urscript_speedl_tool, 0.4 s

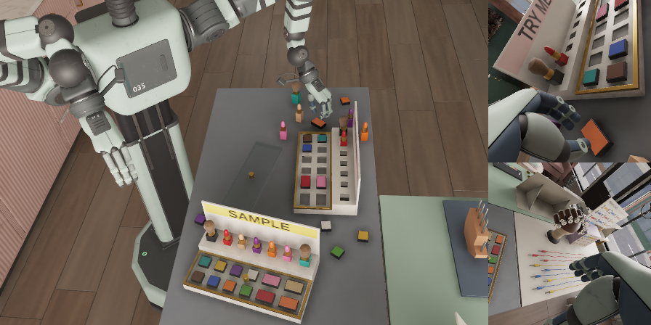R -310 670 658, 0 100 0, 53 0 -85, 81, tips 13 -10 103, 18 89 104, 3 90 105, -11 90 102. L 134 1069 1208, 0 100 0, -68 0 74, 21, tips 13 -22 104, 20 -56 105, 5 -56 105, -8 -34 55. Base. Camera 1120, -8 72 69, 99 10 0

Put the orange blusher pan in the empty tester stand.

speedl(in_tool([0.000, 0.000, 0.000, 0.00, 0.00, 0.00]), a=5) # right
rq_move(0) # right
set_thumb([0.000, 0.000, 0.000]) # right
set_index([0.000, 0.000, 0.000]) # right
set_middle([0.000, 0.000, 0.000]) # right
set_ring([0.000, 0.000, 0.000]) # right
speedl(in_tool([0.000, 0.000, 0.008, 0.00, 0.00, -0.01]), a=5) # left
rq_move(179) # left
set_thumb([0.000, 0.006, 0.000]) # left
set_index([0.000, -0.008, 0.000]) # left
set_middle([0.001, -0.009, 0.000]) # left
set_ring([0.000, 0.000, 0.000]) # left
set_base([0.000, 0.000, 0.000])
